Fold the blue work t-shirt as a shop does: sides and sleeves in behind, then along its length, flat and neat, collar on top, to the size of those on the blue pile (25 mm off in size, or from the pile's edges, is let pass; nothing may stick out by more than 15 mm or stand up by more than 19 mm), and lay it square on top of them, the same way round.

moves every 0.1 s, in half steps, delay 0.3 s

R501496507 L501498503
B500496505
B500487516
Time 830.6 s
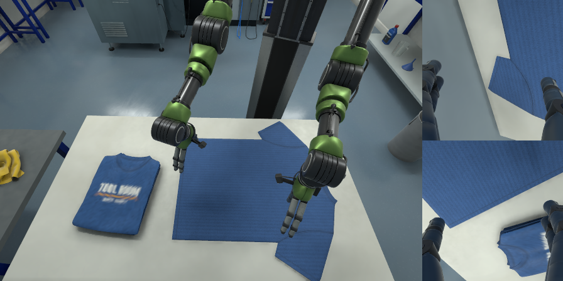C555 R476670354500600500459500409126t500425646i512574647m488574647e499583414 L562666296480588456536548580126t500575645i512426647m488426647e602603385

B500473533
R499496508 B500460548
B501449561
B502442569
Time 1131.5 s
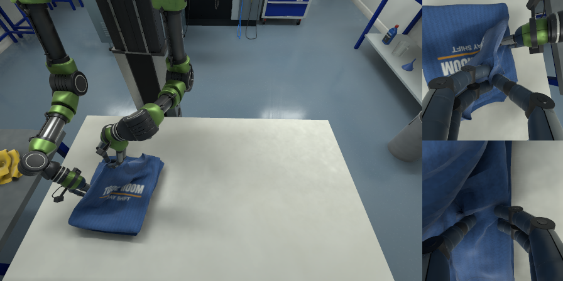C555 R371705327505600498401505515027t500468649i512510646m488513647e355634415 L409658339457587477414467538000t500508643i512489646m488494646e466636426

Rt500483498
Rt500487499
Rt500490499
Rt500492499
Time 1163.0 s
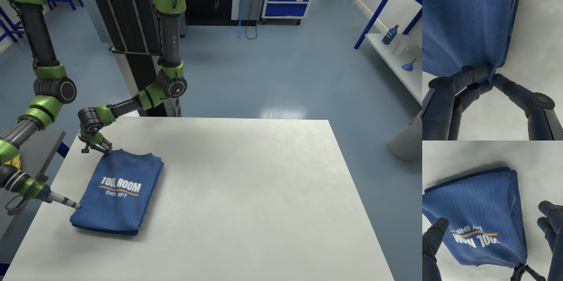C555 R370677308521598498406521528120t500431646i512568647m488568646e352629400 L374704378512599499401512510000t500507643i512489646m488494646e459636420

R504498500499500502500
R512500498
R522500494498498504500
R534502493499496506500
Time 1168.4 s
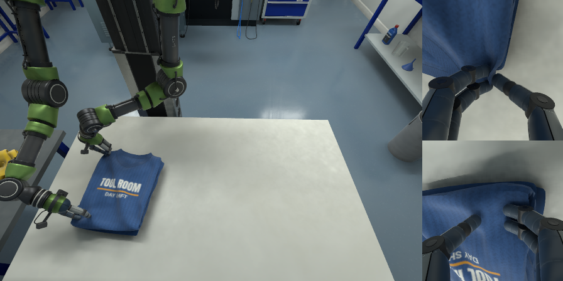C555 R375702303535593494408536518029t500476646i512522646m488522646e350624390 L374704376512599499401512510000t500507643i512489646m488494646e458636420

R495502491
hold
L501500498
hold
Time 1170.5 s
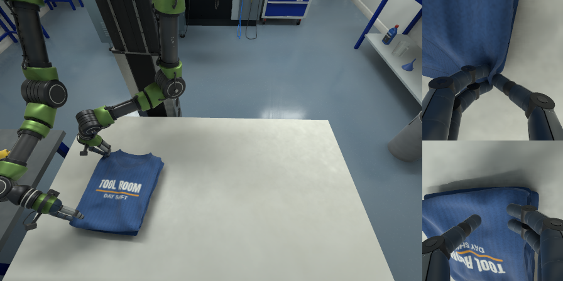C555 R373694301535593493408536518033t500476646i512526647m488527647e350624390 L373704375512599499401512510000t500507643i512489646m488494646e457636419

R494466504503502503500t500489500i500510500m500510500
R488454508t500481500i500518500m500518500
R484450513504502506500t500475500i500525500m500525500
R476450516504502506500t500473500i500528500m500527500
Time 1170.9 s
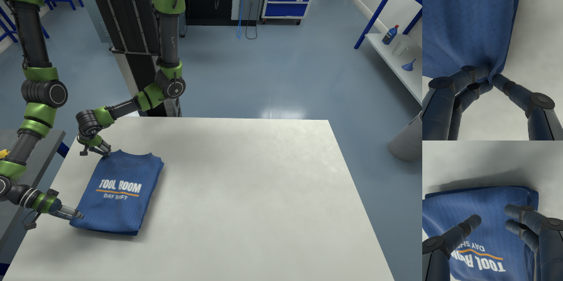C555 R373694301535593493408536518031t500476646i512524647m488524647e350624390 L373704375512599499401512510000t500507643i512489646m488494646e457636419

R471452518506502507500t500475500i500526500m500526500
R470456520t500480499i500521499m500520499
R471462518505502504500i500512499m500512499
R477470514
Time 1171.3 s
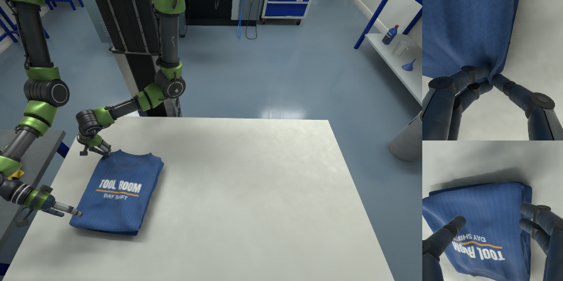C555 R371687302532594495408533520080t500451646i512547648m488548648e350626393 L373704375512599499401512510000t500507643i512489646m488494646e457636419

R483478510503500503500
hold
R496494505
hold
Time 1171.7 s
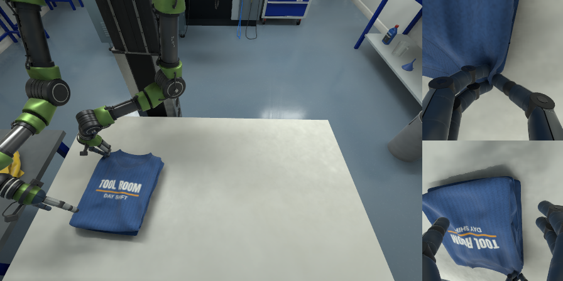C555 R366681305530595496407530521119t500431645i512567647m488567647e349627395 L373704375512599499401512510000t500507643i512489646m488494646e457636419

R501498503
hold
hold
hold
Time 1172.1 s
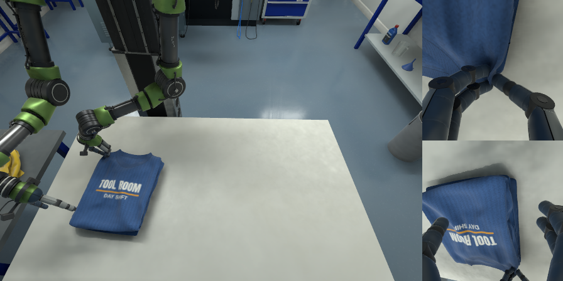C555 R364679305529596497407529521119t500431645i512568647m488567647e348627395 L373704375512599499401512510000t500507643i512489646m488494646e457636419

R506498502
R512500503
R523500503
R535500504499500502500
R544500504
R552502505
R555502504
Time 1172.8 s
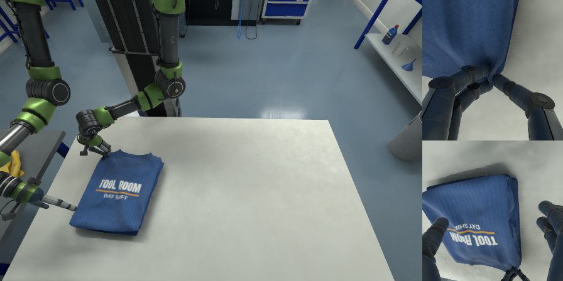C555 R366679305529596497407529521119t500431645i512568647m488567647e349627396 L373704375512599499401512510000t500507643i512489646m488494646e457636419

R555502504499500502500
R553502503
R549502504
R540502504
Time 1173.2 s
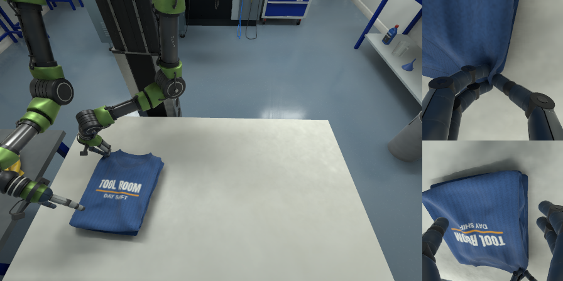C555 R373680306528596497407528521119t500431645i512568647m488567647e351628397 L373704375512599499401512510000t500507643i512489646m488494646e457636419

R529500504
hold
hold
hold
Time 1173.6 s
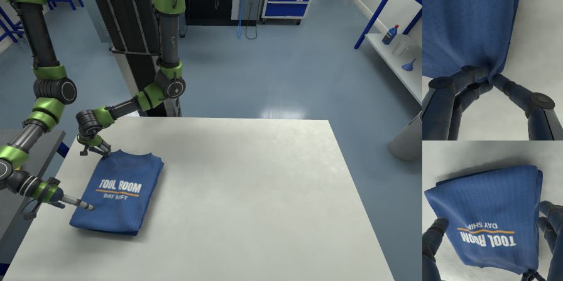C555 R380680306528596497406528521119t500431645i512568647m488567647e354628398 L373704375512599499401512510000t500507643i512489646m488494646e457636419

hold
R500500504t500505500i500496500m500496500
R498504510t500512500i500489500m500488500
R492508518499498502500t500512500i500489500
R488514528t500512500i500489500m500489500
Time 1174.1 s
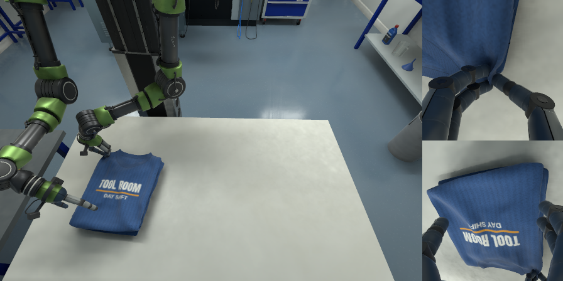C555 R382680306528596497406528521119t500431645i512567647m488567647e354628398 L373704375512599499401512510000t500507643i512489646m488494646e457636419

R483522534499496502500t500512500i500489500m500489500
R482528538499494502500t500512500i500489500m500489500
R479534539497492501500t500512500i500489500m500489500
R480536535t500512500i500489500m500488500
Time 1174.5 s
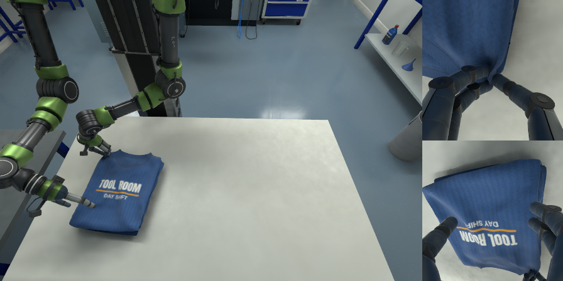C555 R381682309527596497406527521092t500445645i512555647m488554647e354629400 L373704375512599499401512510000t500507643i512489646m488494646e457636419

R484540532497494503500t500512500i500488500m500488500
R486540527497494503500t500512500i500488500m500488500
R489542519498494504500t500512500i500488500m500488500
R492544514499494502500t500512500i500488500m500488500
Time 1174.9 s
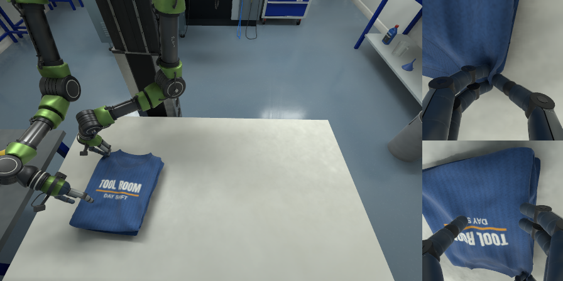C555 R378687314527596497405527517065t500460646i512542647m488541647e354631404 L373704375512599499401512510000t500507643i512489646m488494646e457636419

R496546509t500512500i500487500m500487500
R498548506t500505500i500488500m500489500
R498544504t500505500i500494500m500494500
R499540502t500502499i500498499m500498499
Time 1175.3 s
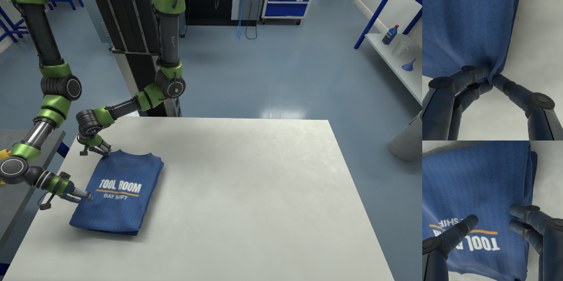C555 R376694317526597497404526514036t500474646i512528647m488527647e353631406 L373704375512599499401512510000t500507643i512489646m488494646e457636419

R499530502t500508498i500496498m500495498
R500522500t500502499i500497499m500497499
Rt500506498i500494499m500495499
Rt500509497i500492498m500493498
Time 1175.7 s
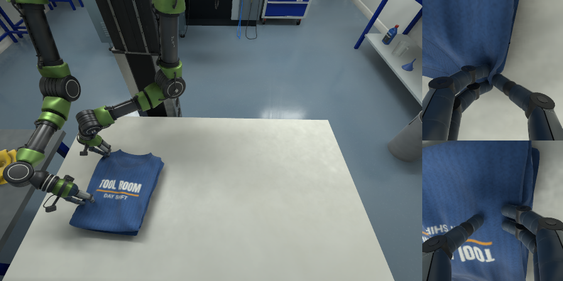C555 R375701317526597497404526513022t500480645i512519646m488519646e353631405 L373704375512599499401512510000t500507643i512489646m488494646e457636419

R502498501
R504492502t500504499i500496500m500497500
R503482503t500499501i500500501
R502474505t500497502m500501502
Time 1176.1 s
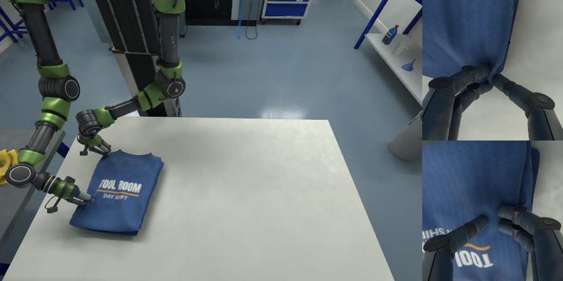C555 R375703317526597497404526513007t500488643i512512644m488512644e353631404 L373704375512599499401512510000t500507643i512489646m488494646e457636419

R501468507t500497502i500502501m500501501
R502466510t500497502m500502501
R503468519t500493502i500507502m500507502
R505474528i500506501m500507501
